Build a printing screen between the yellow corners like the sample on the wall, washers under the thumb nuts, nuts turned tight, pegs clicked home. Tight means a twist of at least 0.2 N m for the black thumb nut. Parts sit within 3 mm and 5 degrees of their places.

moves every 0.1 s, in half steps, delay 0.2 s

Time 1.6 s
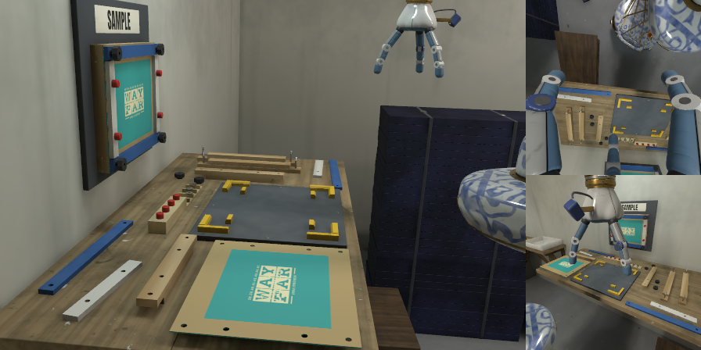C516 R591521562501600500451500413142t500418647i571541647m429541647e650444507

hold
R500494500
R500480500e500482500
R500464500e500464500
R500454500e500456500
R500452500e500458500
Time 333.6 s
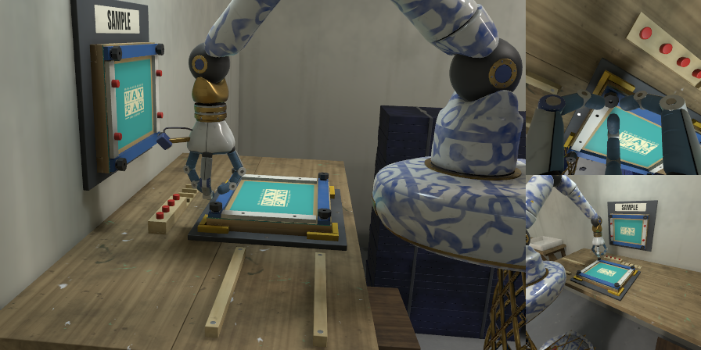C516 R476580487503600502511498599024t500478632i517510632m483510632e531459464

R413520504
R437524504499500504500
R464524502
R484516502
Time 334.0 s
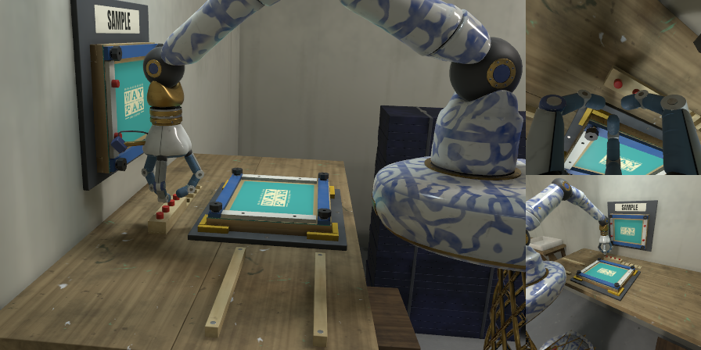C516 R458582488503600501511499599026t500479632i518510632m482510632e521474466

hold
hold
hold
hold
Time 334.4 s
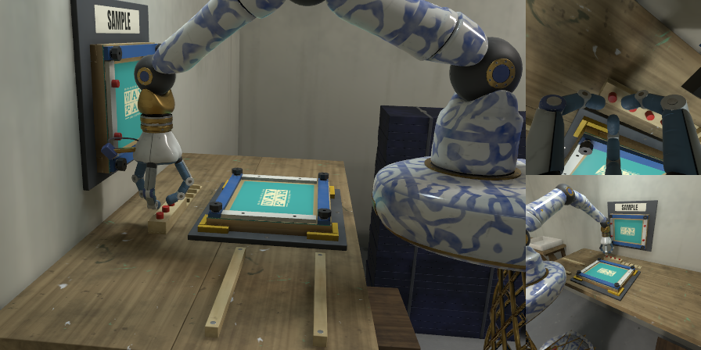C516 R453586489501600501511499599026t500479632i518510632m482510632e518479467

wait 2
R500514500
R500526500
R500528500
R500524500
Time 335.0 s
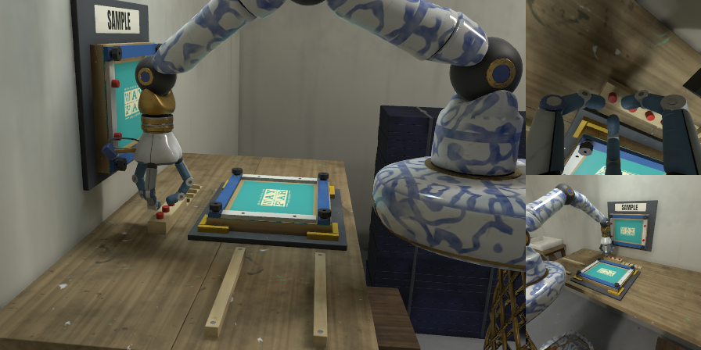C516 R453587489501600501511499599026t500479632i518510632m482510632e518480467

R500514500
hold
hold
R502500500t500503500i498499500m502499500
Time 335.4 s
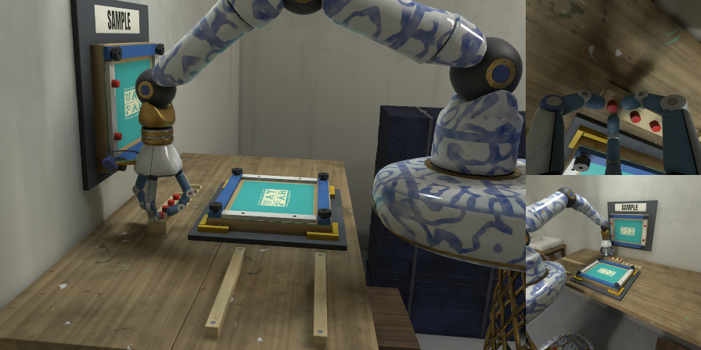C516 R453592489501600501511499599026t500479632i518510632m482510632e516483467

Rt500505500i496498500m504498500
R500502500
Rt500504500i496498500m504498500
R500500500t500503500i496498500m504498500
Rt500503500i496498500m504498500
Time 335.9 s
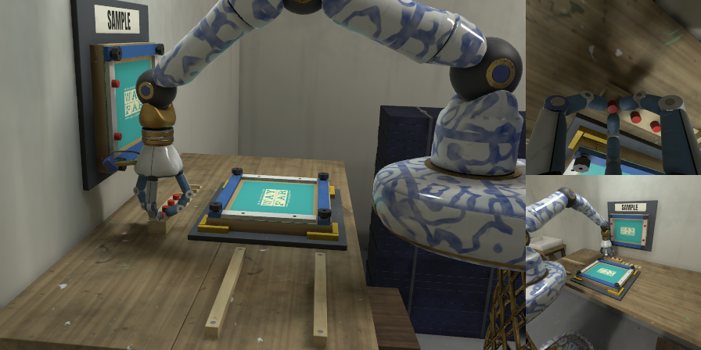C516 R453592489501600501511499599019t500483632i515509632m485509632e516483467

Rt500504500i496498500m504497500
Rt500500499i499499499m501499499
Rt500503498i495497496m505497496
Rt500506496i491495493m509495493
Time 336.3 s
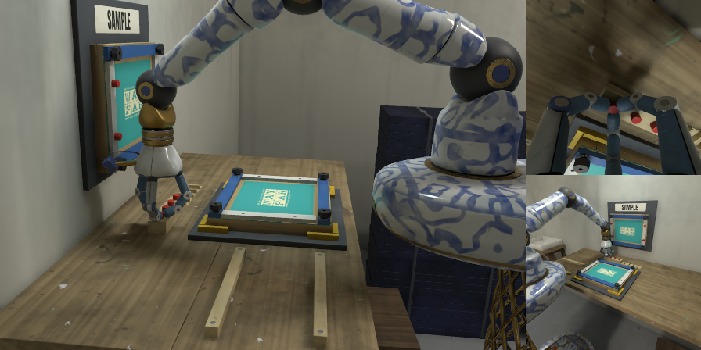C516 R453592489501600501511499599012t500486633i512507633m488507633e516483467

Rt500507495i490495492m510494492
Ri491495494
R500496500t500506496
R500482500
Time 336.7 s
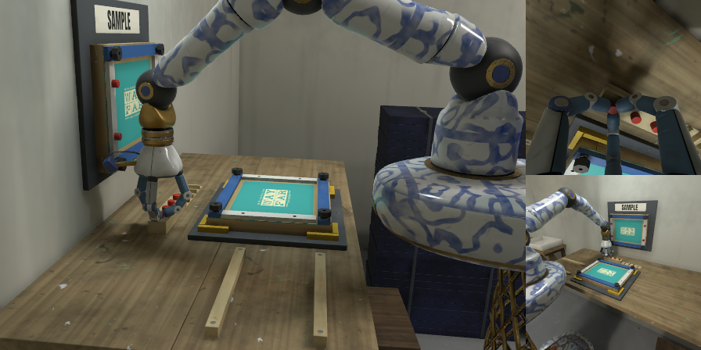C516 R453592489501600501511499599010t500487631i511506631m489506632e516483467

R502466500
R506452501
R514446499
R536446498
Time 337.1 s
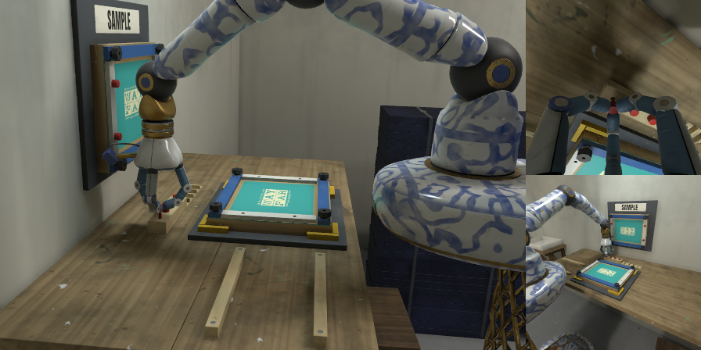C516 R453587489501600501511499599010t500487631i511506631m489506632e517480467

R561450496
R581460496
R593474493
R597488492
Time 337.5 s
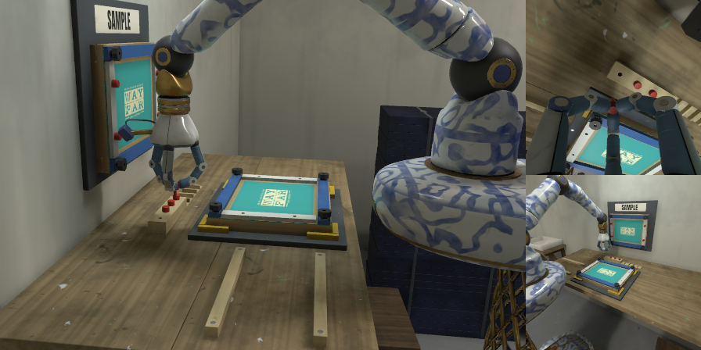C516 R463576488500600501511499599010t500487631i511506631m489506632e524468465

R597500492
R591514494
R581524494
R554530496
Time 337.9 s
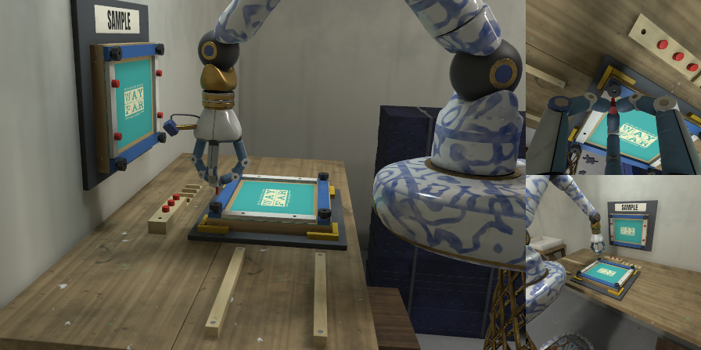C516 R481574486500600501511499599010t500487631i511506631m489506632e536454464

R529530500
R513520501
hold
hold
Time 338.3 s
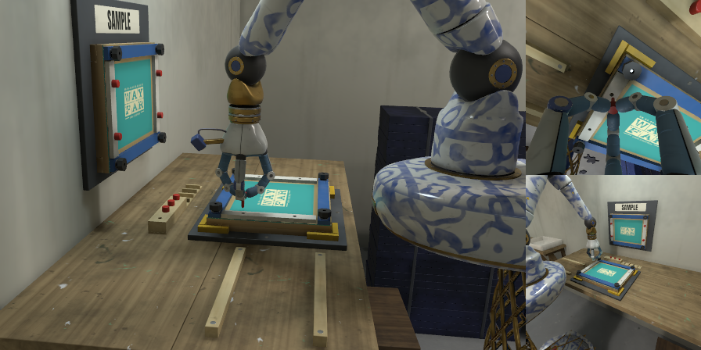C516 R494580485501600501511499599010t500487631i511506631m489506632e538452465

hold
hold
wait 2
R500506498t500511493i485492488m515492488
R499512496t500516488i479488480m522488480
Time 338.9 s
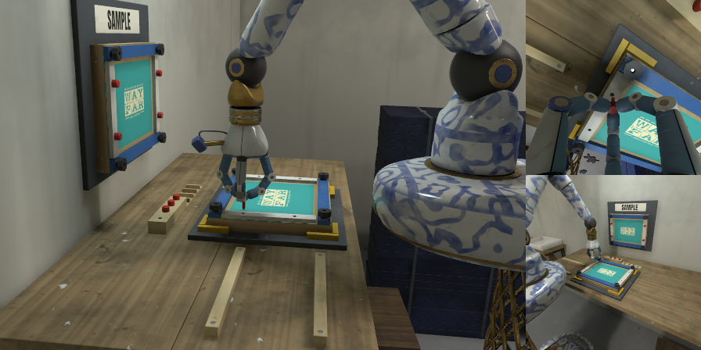C516 R494581485501600501511499599010t500487631i511506631m489506632e538452465

R499514496t500516487i478488479m522488479
R500514500t500516487m522487478
R500514502
R500512502
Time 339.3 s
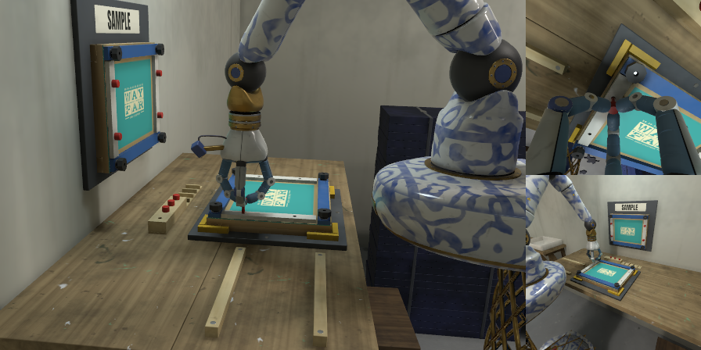C516 R494583485501600501511499599010t500487631i511506631m489507632e537453465

Ri478487479
R500506500
hold
hold
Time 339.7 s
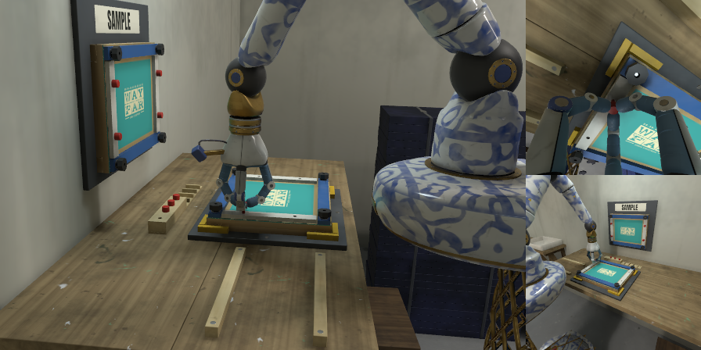C516 R494585485501600501511499599010t500487631i511506631m489507632e535454465

R500508500
R500514500
R500516500
R500518500
R500518500
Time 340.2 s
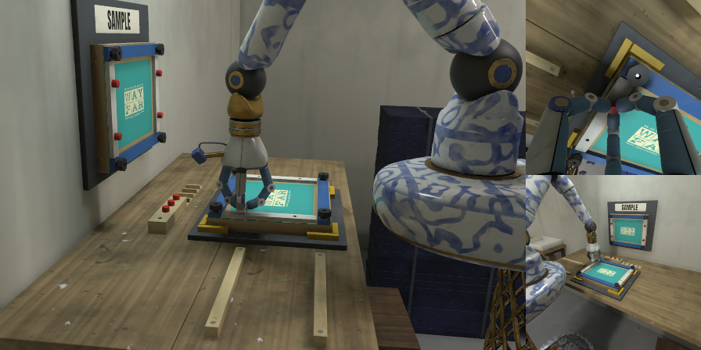C516 R494586485501600501511499599010t500487631i511506631m489507631e535455465

hold
hold
R500502500t500509495i487493491m513493491
R500498500t500500501i499500500m501500500
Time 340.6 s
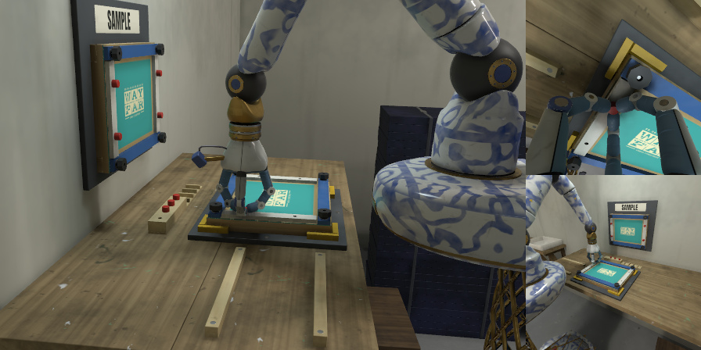C516 R494588485501600501511499599010t500487631i511506631m489507631e534456465

Rt500499500i501500500m499500500
Rt500498500i501501500m499501500
Rt500498499i502501499m498501499
Rt500497499m498501499
Ri503502500m497502500
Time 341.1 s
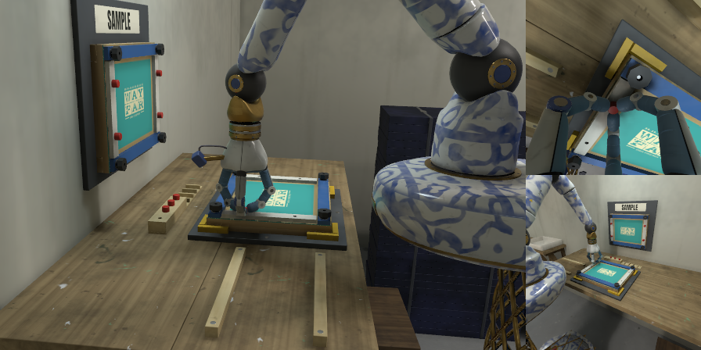C516 R494587485501600501511499599013t500485632i512507632m488507632e534456465

Rt500498500
R500496500t500497501i503502501m497502501
R498480500t500497502i503502501m497501501
R492464502500498500500t500497501
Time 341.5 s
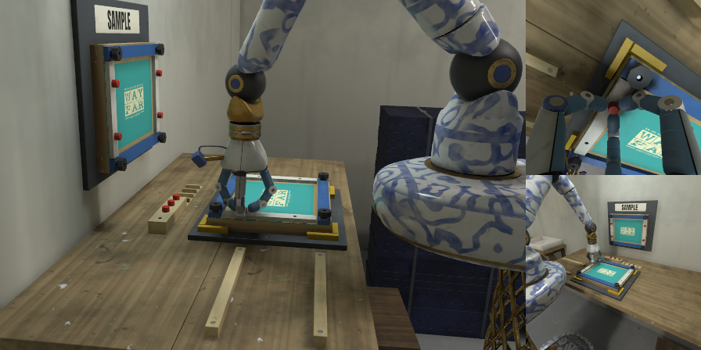C516 R494587485501600501511499599019t500483631i515509631m485509632e534456465

R472458511500490500500
R445460519500480500500t500499500m499501500
R422470526500470500500
R409482531500464500500
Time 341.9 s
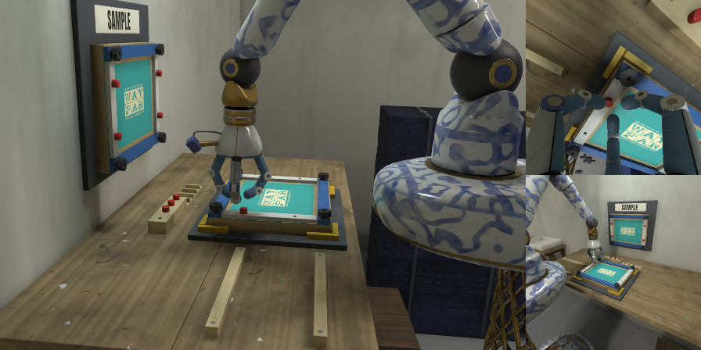C516 R490580487501600501506499600025t500479632i517510632m482510632e536453465

R403496532500464500500
R403508532500464500500
R406522530500464502500
R418532527500468502500
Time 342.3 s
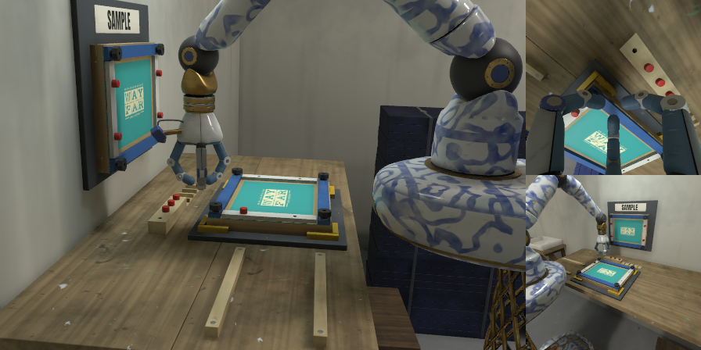C516 R470577493502600501480500598026t500479632i518510632m482511632e530461470

R445536519500480502500
R471536509498490502500
R488522503
R498508500500498502500
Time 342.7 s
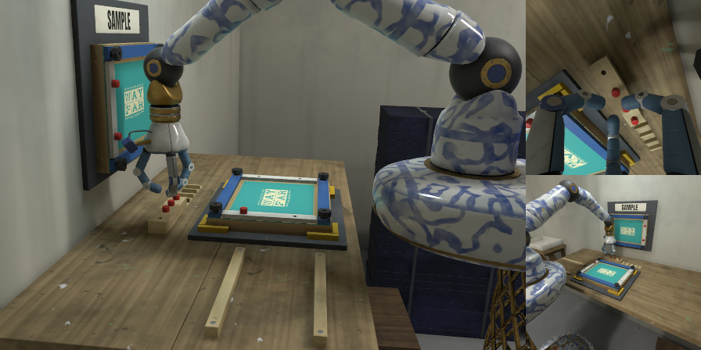C516 R456583498502600501462500592026t500479632i518510632m482511632e520476476

hold
hold
hold
hold
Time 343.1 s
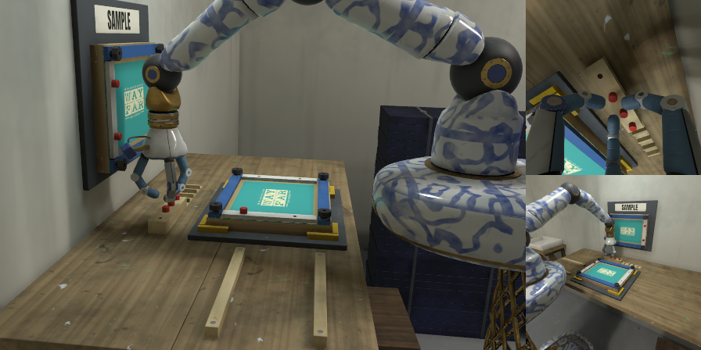C516 R454586498501600501460500592026t500479632i518510632m482511632e518478476

hold
R500514500
R500526502
R500528502
R500522500
R500514500
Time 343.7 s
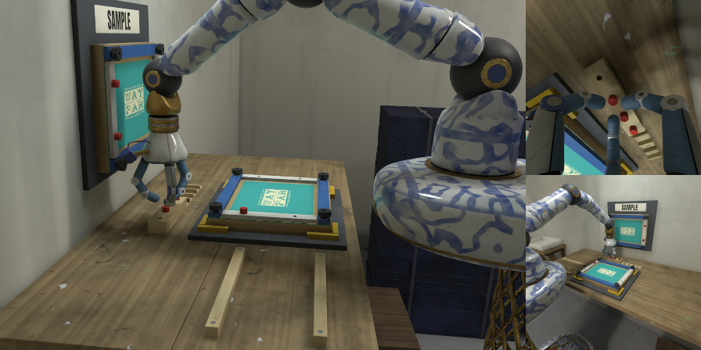C516 R454589499501600501460500592026t500479632i518510632m482511632e518480477

hold
hold
hold
hold
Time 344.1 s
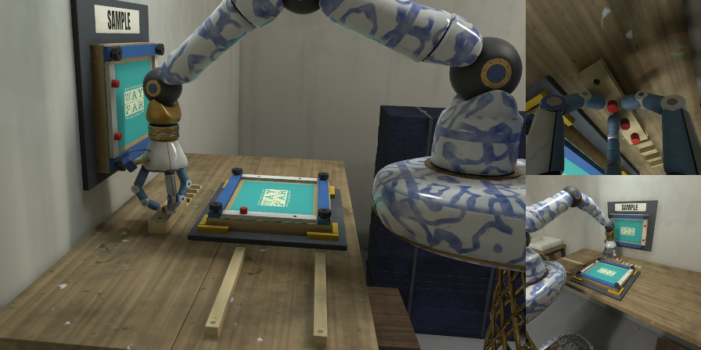C516 R454592499501600501460500592026t500479632i518510632m482511632e517482477

R500500500t500503500i498499500m502499500
R500502500t500505500i496498500m504497500
Rt500505500i496497500
Rt500504500i496497500m504497500
Rt500504500i496497500m504498500
Rt500504500i496498500m504498500
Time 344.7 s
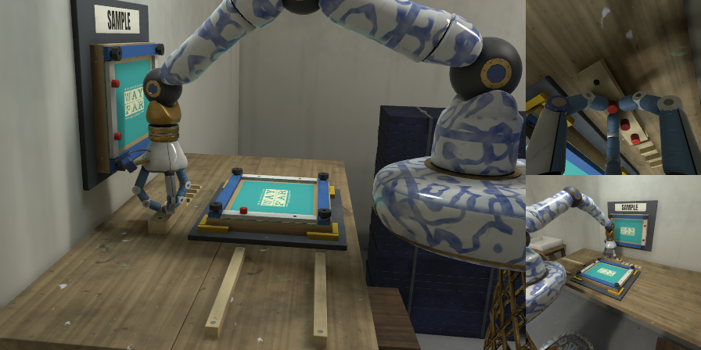C516 R454592499501600501460500592017t500484632i514508632m485508632e517482477

Rt500499500i496498500m504498500
Rt500501499i498499498m502499498
R500500500t500504497i494497495m506497495
Rt500508495i491495492m509495492
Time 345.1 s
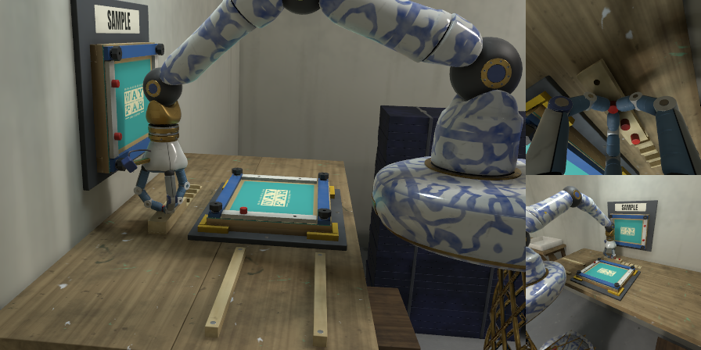C516 R454592499501600501460500592012t500486633i512507633m488507633e517482477

Ri490494493m510495493
Rt500504497i494496496m506497496
R500496500
R500482500
